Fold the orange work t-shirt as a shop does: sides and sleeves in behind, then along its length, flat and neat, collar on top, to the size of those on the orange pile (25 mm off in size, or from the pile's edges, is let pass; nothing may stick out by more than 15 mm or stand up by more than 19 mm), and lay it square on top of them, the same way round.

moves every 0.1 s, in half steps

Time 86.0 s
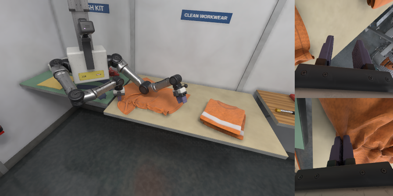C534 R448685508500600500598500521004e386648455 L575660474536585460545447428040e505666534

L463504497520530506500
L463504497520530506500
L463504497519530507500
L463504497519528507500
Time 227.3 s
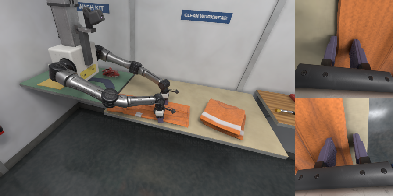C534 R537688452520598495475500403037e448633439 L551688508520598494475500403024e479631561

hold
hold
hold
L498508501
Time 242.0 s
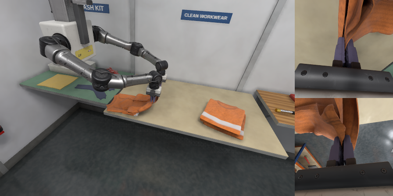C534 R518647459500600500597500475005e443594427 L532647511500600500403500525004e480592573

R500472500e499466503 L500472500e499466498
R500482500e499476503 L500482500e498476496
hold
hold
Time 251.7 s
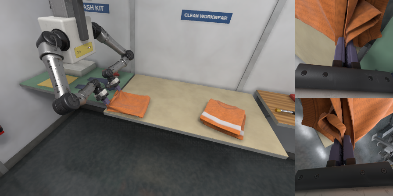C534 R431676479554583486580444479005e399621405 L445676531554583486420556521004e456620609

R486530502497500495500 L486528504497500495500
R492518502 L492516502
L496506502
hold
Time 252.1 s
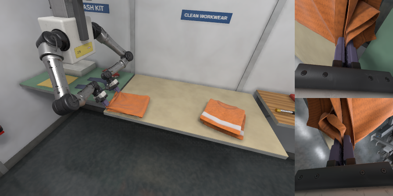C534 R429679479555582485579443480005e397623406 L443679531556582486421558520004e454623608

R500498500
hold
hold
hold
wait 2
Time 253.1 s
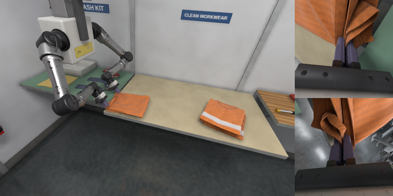C534 R428682480556582486579443479005e396625407 L442682531556582486421557520004e453623608

R495510503 L496510502
R498504501 L498504501
hold
hold
hold
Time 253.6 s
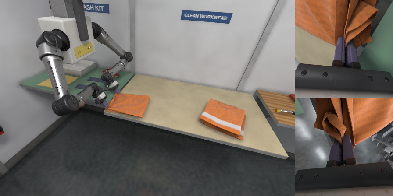C534 R428683480556582486579443480005e395625407 L442683531555582485421557521004e453624608

R499500498500502500513 L500500500500498500515
hold
hold
R498500501 L498498501
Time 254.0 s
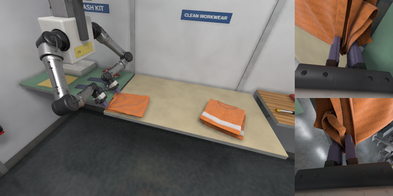C534 R428683480555582486579443479010e395625407 L442683531555582486420557520018e452624608

R490500502 L488498503
R478500506 L477500506
R468500508 L468502508
R465500510 L467500509e491508495
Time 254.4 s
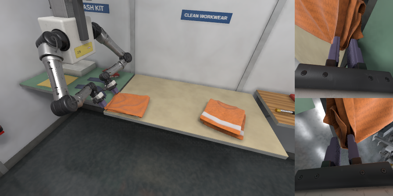C534 R423683481555582486579443479018e393627408 L438683532555582486421557520019e451626609

R467496511 L467496509
R471488509 L470488507
R478466506e502500499 L478466506
R488446503e511492495 L490446502
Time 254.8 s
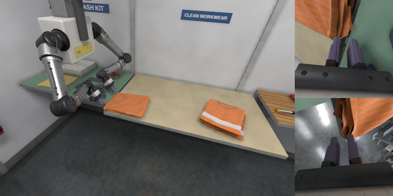C534 R417678483556582486579443479018e392628408 L431678534555582486420557520019e449627609

R506448499502500508500 L505448497503500507500
R518462496504500518500 L515460495506500517500
R525464493506500523500 L522462494507500525500
R529456491507500530500 L528456494509500529500
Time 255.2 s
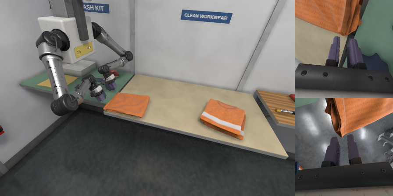C534 R420668482543589489586455477018e395624406 L434668533543590489413544522019e453622609

R533450489509500533500 L532452492508500532500
R539446489509500533500 L535448490509500533500
R555446486509500533500 L552446485509500533500e545444497
R573446482510500531500 L570446481507500530500
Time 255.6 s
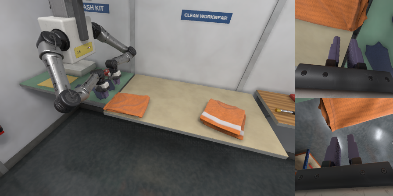C534 R431656479519598495595480475018e404614402 L444656531520598495405520525019e462612610

R579448479508500527500 L579446479508500527500
R570452481506500523500 L570452481507500525500
R557460485505500520500 L559460484506500522500
R547468487505500515500 L547470487503500516500
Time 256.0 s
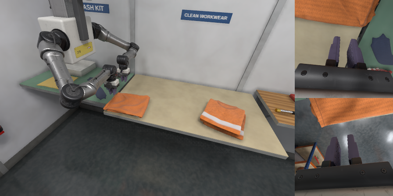C534 R446646475503600499597497475018e412605400 L459646527502600500403502525019e469602608

R527482492502500510500 L525482493502500508500
L507494497
L498502501
hold
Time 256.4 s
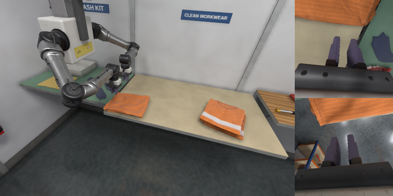C534 R448645474500600500597500475018e413603400 L461645526500600500403500525019e470600607

hold
hold
B500500498
B500500493
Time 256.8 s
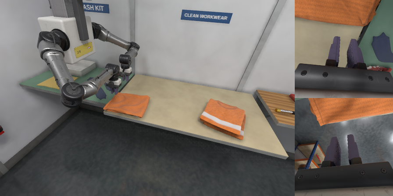C534 R447645474500600500597500474018e413603400 L461645526500600500403500526019e470600607

B500501486
B500502479
B500503471
B500503464
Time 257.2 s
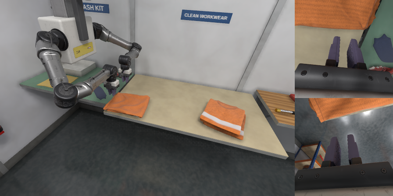C534 R444645469500600500594500467018e406603398 L461645520500600500405500533019e475600601

B500503458
B500504451
B500505445
B499505440
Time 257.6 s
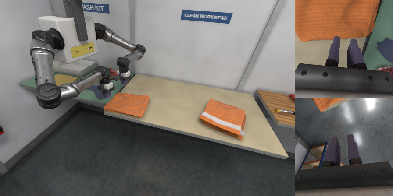C534 R435645460500600500588500453018e387603396 L460645507500600500412500547019e486600586

B499505435
B499506431
B498507427
B497507423
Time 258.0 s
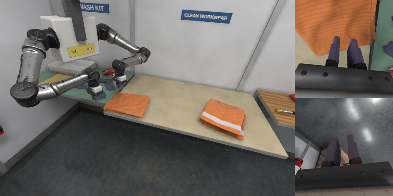C534 R421645450500600500578500437018e360603397 L455645492500600500422500562019e496600563

B497507421
B497507419
B496507418
B496507417
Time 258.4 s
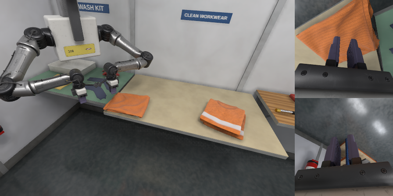C534 R398645443500600500558500418018e328603406 L442645474500600500442500582019e501600534

B495506417
B495506417
B495506419
B494505421
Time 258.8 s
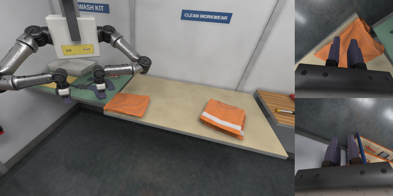C534 R376645441500600500536500407018e299603424 L426645461501600500464500593019e498600504

B495504424
B495504427
B495503431
B495502436
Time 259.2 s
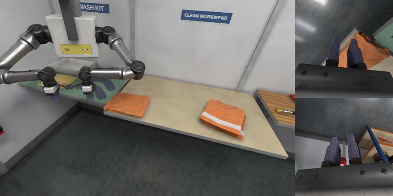C534 R358645445500600500517500401018e276603445 L411645454500600500483500599019e488600479

B496502441
B496502446
B496501452
B497501458
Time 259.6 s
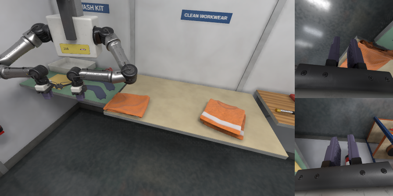C534 R341645451500600500498500400018e262603464 L395645450500600500501500600019e477600462

B498501465
B498501472
B498500479
B499500487
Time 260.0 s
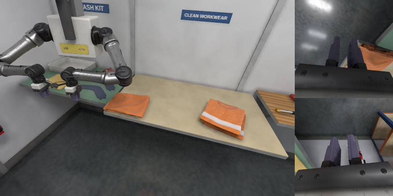C534 R334645454500600500490500400018e256603475 L388645449500600500509500600019e469600453

B500501494
hold
hold
hold
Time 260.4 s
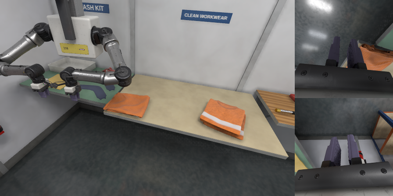C534 R334645454500600500490500401018e255603477 L387645449500600500510500600019e469600452

hold
hold
L519496498499500498540
L539492498500500496540
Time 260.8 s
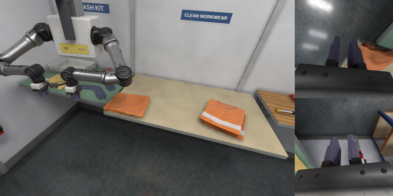C534 R334645454500600500490500401018e255603477 L390645449501600499510500599019e470600453

L551490496500502496540
L553488496499502494540
L557488494499500494540
L559488495499500494534
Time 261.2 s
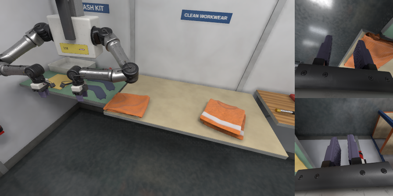C534 R334645454500600500490500401018e255603477 L402642448505600499511500599050e479595456

L564486495499502494500
L567486493499502494500
L572486493498502492500
L574484494500502491500
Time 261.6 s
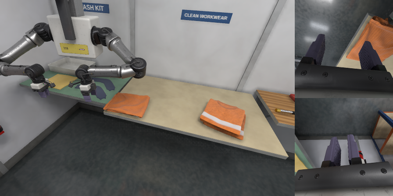C534 R334645454500600500490500401018e255603477 L417639447511599498512501599070e491589463

L576482494500500491500
L580482492498500492500
L584484492498502492500
L587484493498502490500
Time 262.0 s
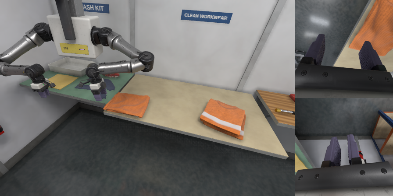C534 R334645454500600500490500401018e255603477 L433635445516599498513500599070e502582473

L589482492499502489500
L591480491499502489500
L593478492498502490500
L597478495498502490500
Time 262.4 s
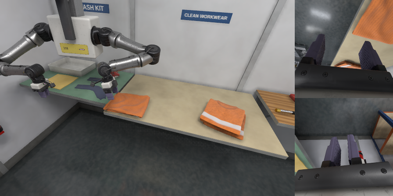C534 R334645454500600500490500401018e255603477 L455631444524597496515500599070e512574486

L597478506499502487500
L597478515498504486500
L598478521497504484500
L601476524497504484500
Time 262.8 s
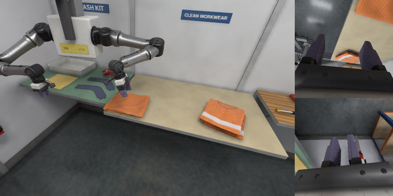C534 R334645454500600500490500401018e255603477 L477626447534594494518500598070e519566502

L601476524495504485500
L603476523495504485500
L603474523497504484500
L603474523497504484500e507472578
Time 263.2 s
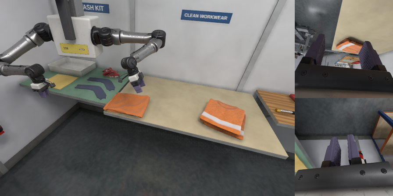C534 R334645454500600500490500401018e255603477 L500620453545589490521500598070e523557520

L603474523497506484500e501474579
L603476523495506485500
L603476523497504484500
L602472521496504482500
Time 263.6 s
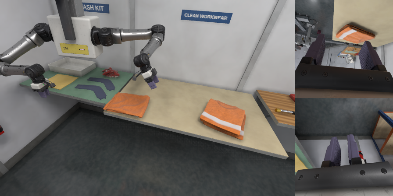C534 R334645454500600500490500401018e255603477 L523615458554583486525500597070e522551536

L600474522495504485500
L600476522495504485500e490480551
L600476522497504484500e491490544
L598478521495504485500
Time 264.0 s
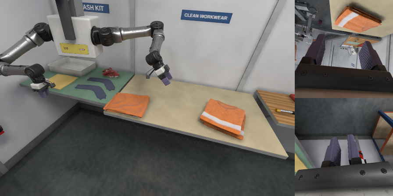C534 R334645454500600500490500401018e255603477 L545609463563575482528500596070e520547547

L597482519496506486500
L594486518496506486500
L593490517494504487500e495496518
L592490517494504487500e497504512
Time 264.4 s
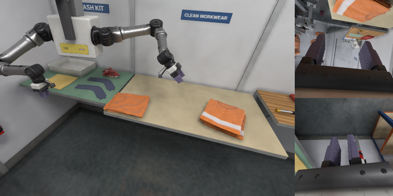C534 R334645454500600500490500401018e255603477 L563607466569569477531500595070e518544552

L589490516494504487500e499504507
L586490515494506487500e500500500
L583490513495506489500e501502497
L579492514497504488500e502506495
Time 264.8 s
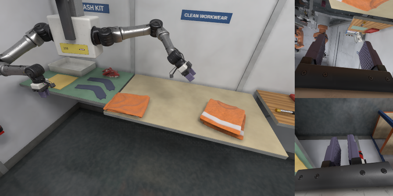C534 R334645454500600500490500401018e255603477 L585604471574561472536500593070e518545552

L577492513495504489500e505512491
L573492511496504491500
L569492510496504491500
L566494509496504491500
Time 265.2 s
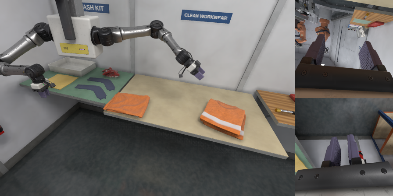C534 R334645454500600500490500401018e255603477 L601602474578554468538500592070e519546550

L561494509496502491500
L559494508497502493500
L557494509497502493500e507518477
L553494509497502493500
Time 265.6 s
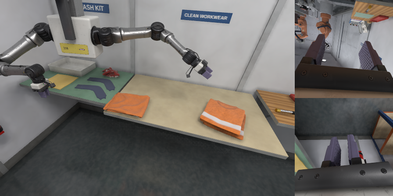C534 R334645454500600500490500401018e255603477 L614600476580549465540500592070e521549545

L547496507497502493500
L542496505497502495500
L525496502498502496500
L507498501
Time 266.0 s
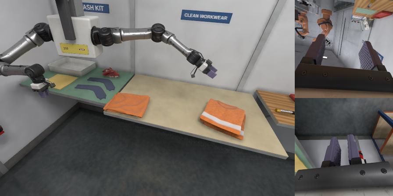C534 R334645454500600500490500401018e255603477 L621600477581545463542500591070e522550540

hold
hold
hold
R500506500 L500506500
R500514500e500514500 L500514500e500516500
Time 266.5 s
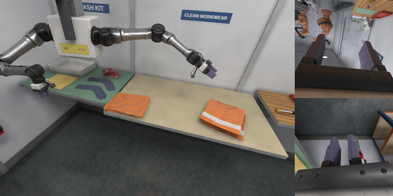C534 R334646454500600500490500401018e255603477 L621601477581545463542500591070e522551540

R500524500e500526500 L500524500e500526500
R500532500e499534498 L500532500e500534500
R500538500e500540500 L500540500e500540500
R500548500e501544502 L500548500e500546500
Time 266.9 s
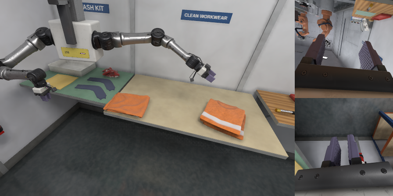C534 R334654454500600500490500401018e255610477 L621609477581545463542500591070e522558540

R500552500e502544504 L500552500e502548499
R500544500e501540502 L500544500e500542500
R500538500e500538500 L499538498e500538500
R500538500e500538500 L500538500e500538500
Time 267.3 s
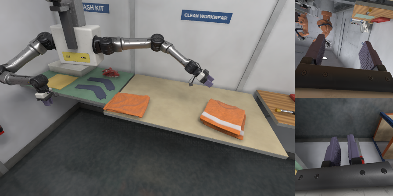C534 R334664454500600500490500401018e256620477 L621618477581545463542500591070e522568540

R500538500e500538500 L500538500e500538500
R500536500e500538500 L500538500e500536500
R500536500e499536498 L500536500e500536500
R500540500e500540500 L500540500e500538500
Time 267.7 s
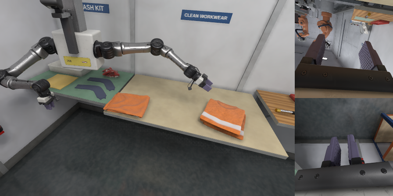C534 R334672454500600500490500401018e256628477 L621627477581545463542500591070e522576539

R500538500e500540500 L500540500e500540500
R500536500e500538500 L500538500e500538500
R500536500e500536500 L500536500e501536502
R500538500e500536500 L500536500e500536500
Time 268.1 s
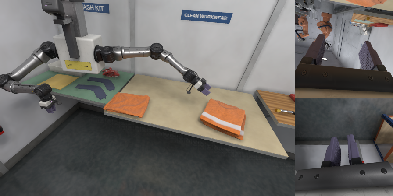C534 R334680454500600500490500401018e256636477 L621635477581545463542500591070e522584539

R500536500e500538500 L500536500e500536500
R500538500e500538500 L500538500e500538500
R500538500e500538500 L500538500e501538502
R500538500e500538500 L500538500e500538500
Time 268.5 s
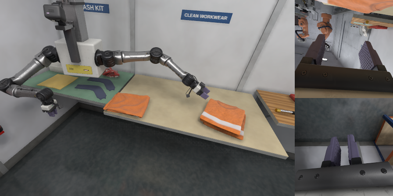C534 R334689454500600500490500401018e256645477 L621643477581545463542500591070e522593539

R500536500e500538500 L500536500e500536500
R500536500e499536498 L500536500e500536500
R500538500e499538498 L500540500e500538500
R500542500e500542500 L498542501e500542500
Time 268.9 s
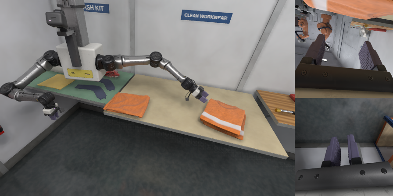C534 R334697454500600500490500401018e256653477 L621652477581545463542500591070e522601539

R500542500e500542500 L498542501e501542502
R500536500e500540500 L500536500e501540502
R500528500e499534498 L502528499e498534501
R500518500e498524496 L500518500e498522501
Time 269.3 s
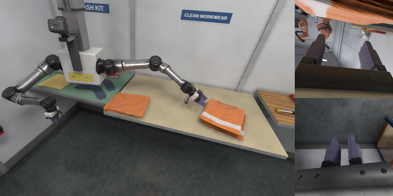C534 R334705454500600500490500401018e255662477 L621659477581545463542500591070e522610540

R500508500 L500508500e500510500
hold
R500502500
hold
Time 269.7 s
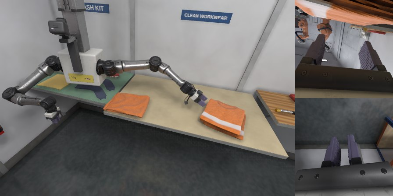C534 R334705454500600500490500401018e255663476 L621660477581545463542500591070e522611540

hold
L510506498500502500500
L520510495500504500500
L521510493500504500500
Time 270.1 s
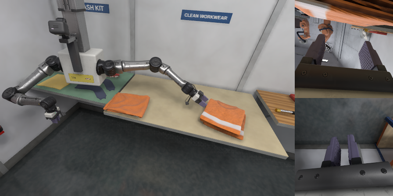C534 R334705454500600500490500401018e255663477 L623661477581545462543500590070e522611536

L517508494500504500500
L515508495501504502500
L516506497500504500500
L516504497
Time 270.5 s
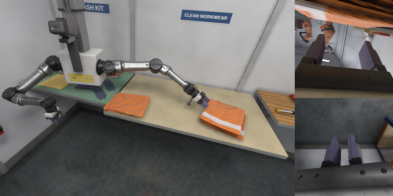C534 R334705454500600500490500401018e255663477 L627662476579545459546500589070e522611528

L514502496499502498500e499496459
L512504497e497496455
L510510498e496504462
L507514497501502502500
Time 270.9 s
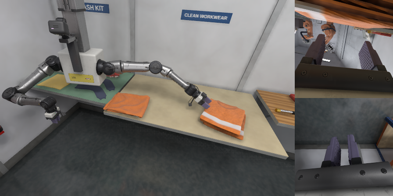C534 R334705454500600500490500401018e255663477 L630664475579545458547500588070e522611519

L507508497
L508508498
L508510498500502500500
L509518496
